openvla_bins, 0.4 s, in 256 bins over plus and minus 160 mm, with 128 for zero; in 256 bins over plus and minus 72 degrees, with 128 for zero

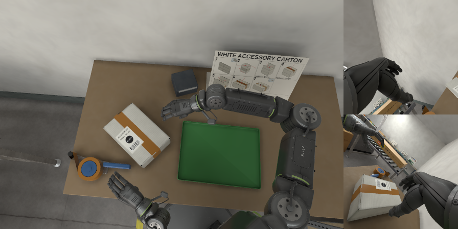R 5 13 835, -34 34 88, -93 2 -37, 60, tips 11 3 105, 19 76 105, 3 76 105, -11 76 102, -23 74 92. L -188 239 774, -63 -35 69, 42 60 68, 60, tips 12 -3 105, 18 -75 105, 4 -75 105, -11 -76 102, -23 -77 91. Base. Camera 1066, 0 -32 -95

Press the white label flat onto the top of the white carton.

129 128 128 128 128 128 192 129 128 127 127 128 128 128 128 128 128 128 128 128 128 128 128 128 128 128 128 128 189 128 128 128 128 128 128 128 128 128 128 128 128 128 128 128 128 128 128
